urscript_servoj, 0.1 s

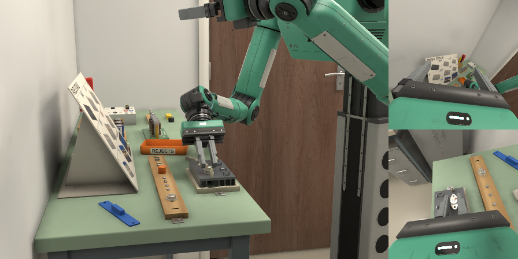R joints 15 7 -35 97 -135 64 -40, 530 87 64, 22 74 -63, 96 -28 0, 19. L joints 30 37 -5 106 -72 64 -34, 611 223 432, 34 -94 -7, -92 -35 18, 110. Torso joints 800. Base. Camera 1067 1077 388, -44 -87 -21, -89 45 -1
servoj([0.2641, 0.1137, -0.6151, 1.6867, -2.3496, 1.1162, -0.6928]) # right
rq_move(212) # right
servoj([0.5167, 0.6541, -0.0921, 1.8428, -1.2520, 1.1221, -0.5937]) # left
rq_move(0) # left
set_torso([0.800])
set_base([0.000, 0.000, 0.0000])

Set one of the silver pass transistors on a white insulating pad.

servoj([0.2617, 0.1147, -0.6156, 1.6806, -2.3476, 1.1092, -0.6984]) # right
rq_move(218) # right
set_base([0.000, 0.000, 0.0002])
